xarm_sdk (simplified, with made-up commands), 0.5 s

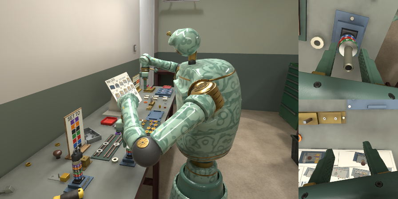R 327 -529 199, 1 0 -100, 3 100 0, 50. L 396 144 82, -1 0 -100, -97 25 1, 38. Base. Camera 319 942 558, -2 -95 -30, -100 2 0
right.set_servo_cartesian([326.6, -528.8, 198.5, -179.9, 0.3, 178.3])
right.set_gripper_position(389)
left.set_servo_cartesian([395.5, 143.7, 82.5, 179.3, -0.4, -104.5])
left.set_gripper_position(297)
base.move(0.0, 0.0, 0.0)

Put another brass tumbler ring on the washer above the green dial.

right.set_servo_cartesian([326.5, -528.8, 198.7, -179.9, 0.3, 178.3])
left.set_servo_cartesian([395.5, 141.6, 120.2, 179.3, -0.4, -104.0])
base.move(0.0, 0.1, 0.0)
